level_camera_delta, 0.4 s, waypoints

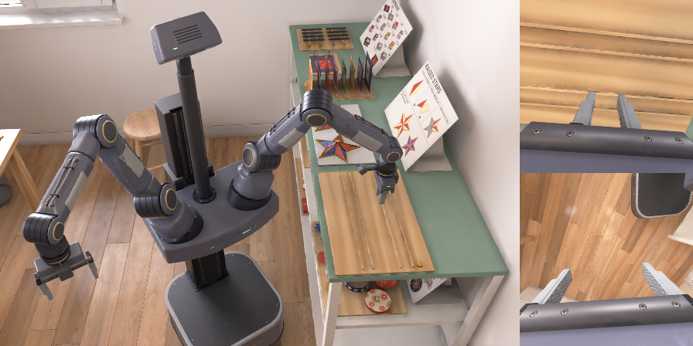R -527 1064 723, 0 100 0, 86 0 52, 110. L 394 1257 1203, 0 100 0, -4 0 100, 34. Base. Camera 1355, -2 68 73, 100 3 0

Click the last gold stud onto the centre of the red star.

R500500500 L558501362499500500500
